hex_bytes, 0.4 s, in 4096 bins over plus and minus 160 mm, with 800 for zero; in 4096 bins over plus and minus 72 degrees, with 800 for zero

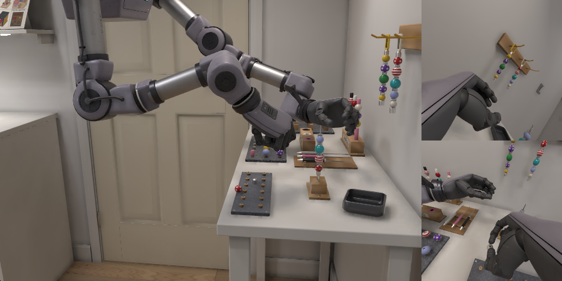R 143 254 898, 5 90 43, 96 7 -26, 1, tips 16 34 109, 22 57 110, 5 43 69, -12 41 61, -27 39 55. L 296 196 917, -17 19 -97, -93 29 22, 21, tips 15 -29 125, 22 -65 126, 5 -65 125, -12 -65 122, -32 -65 109. Base. Camera 338, -1 25 97, 100 2 0

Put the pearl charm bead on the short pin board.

761745A5781D7FF7C0FED800800800800800800800800800800800800800800800800800800800800800C99800800800800800800800800800800800800800800800800800800
